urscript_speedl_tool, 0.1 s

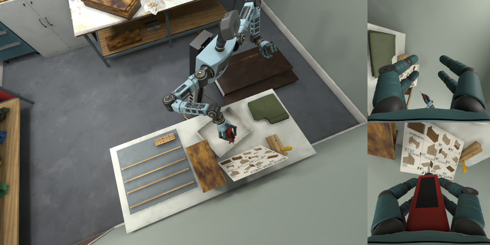R 258 922 232, 53 67 -52, 70 0 72, 35, tips 19 -27 129, 19 24 129, -19 25 130, -19 -24 130. L 711 1018 977, 49 -2 -87, 15 -98 10, 40, tips 18 28 131, 19 -28 131, -19 -29 131, -19 28 131. Base. Camera 1335, -4 94 34, 100 4 0

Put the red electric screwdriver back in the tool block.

speedl(in_tool([0.006, -0.018, 0.000, 0.00, 0.00, 0.00]), a=5) # right
rq_move(210) # right
set_thumb([0.000, 0.000, 0.000]) # right
set_index([0.000, 0.000, 0.000]) # right
set_middle([0.000, 0.000, 0.000]) # right
set_ring([0.000, 0.000, 0.000]) # right
speedl(in_tool([-0.018, 0.005, 0.001, 0.00, 0.00, 0.00]), a=5) # left
rq_move(164) # left
set_thumb([0.000, 0.000, 0.000]) # left
set_index([0.000, 0.000, 0.000]) # left
set_middle([0.000, 0.000, 0.000]) # left
set_ring([0.000, 0.000, 0.000]) # left
set_base([0.041, 0.037, 0.29])
